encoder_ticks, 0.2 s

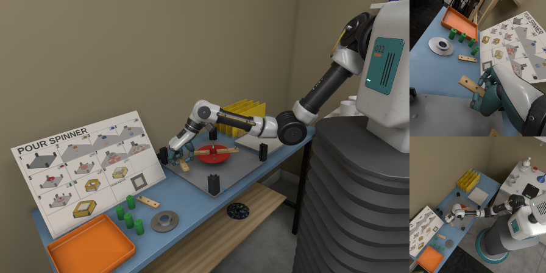R joints 24 8 85 24 -75 -25, 565 -241 88, 1 0 -100, 91 42 1, 9, tips 18 30 107, 18 63 108, 6 45 63, -10 41 56, -22 41 51. Torso joints 442. Base. Camera 440 526 573, 4 -90 -44, -100 -2 -5
2325,2143,3012,2317,1198,1760,9,18,30,107,18,63,108,6,45,63,-10,41,56,-22,41,51,442,0,0,2048

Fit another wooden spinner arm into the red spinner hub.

2275,2227,3104,2363,1169,1845,0,18,36,104,19,55,104,6,45,63,-10,42,56,-21,41,51,442,0,0,2048
